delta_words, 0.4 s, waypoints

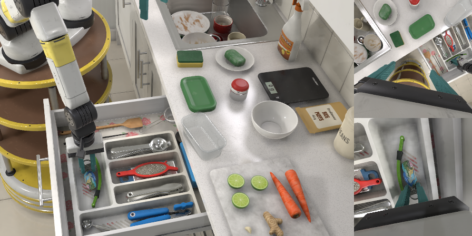R -217 1231 930, 0 100 1, -96 0 -27, 22. L -21 831 1285, 0 100 0, -51 0 -86, 110. Camera 1254, 5 72 69, 100 -6 0

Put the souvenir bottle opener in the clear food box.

R right 22 up 154 away 2 ccw 2 close 22 L right 0 tipaway 0
